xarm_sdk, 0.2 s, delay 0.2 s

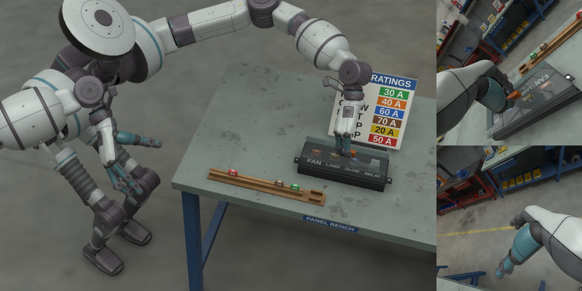R 570 -280 332, 70 41 -59, 22 -90 -37, 119, tips 21 -14 152, 30 130 154, 6 130 155. L 911 303 108, 21 0 -98, -29 96 -6, 8, tips 21 -42 153, 33 -71 155, 9 -71 154. Base. Camera 1346 -1019 1494, -41 57 -72, 82 58 -1
right.set_servo_cartesian([569.8, -279.7, 331.6, -147.8, -46.0, -10.7])
right.set_gripper_position(850)
right.move_thumb(21.3, -13.6, 151.9)
right.move_index(29.9, 129.6, 153.6)
right.move_middle(5.7, 130.3, 154.5)
left.set_servo_cartesian([910.9, 302.5, 107.8, -176.5, 11.8, -162.6])
left.set_gripper_position(61)
left.move_thumb(21.2, -42.2, 152.8)
left.move_index(33.2, -71.1, 154.7)
left.move_middle(9.2, -71.0, 154.2)
base.move(0.0, 0.0, 0.0)

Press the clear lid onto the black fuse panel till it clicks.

right.set_servo_cartesian([569.7, -279.8, 331.6, -147.8, -46.0, -10.7])
right.move_thumb(21.2, -13.5, 151.9)
right.move_index(30.0, 129.5, 153.6)
right.move_middle(5.7, 130.2, 154.5)
left.set_servo_cartesian([910.4, 302.3, 104.6, -176.5, 11.8, -162.6])
left.set_gripper_position(0)
left.move_thumb(23.2, -65.2, 144.8)
left.move_index(31.2, -59.1, 149.7)
left.move_middle(8.2, -60.0, 149.2)
